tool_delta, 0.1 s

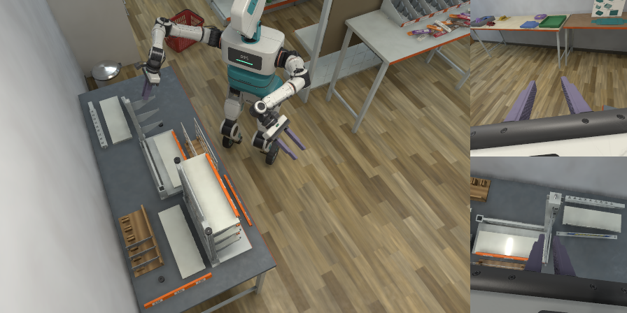R -484 1305 1222, -40 90 -19, -43 0 90, 18. L 265 1227 811, 69 47 -56, -63 0 -78, 54. Base. Camera 1709, -1 84 54, 100 1 0

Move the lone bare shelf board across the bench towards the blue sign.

R513509479504500495500 L500500500500500500500 B500500500
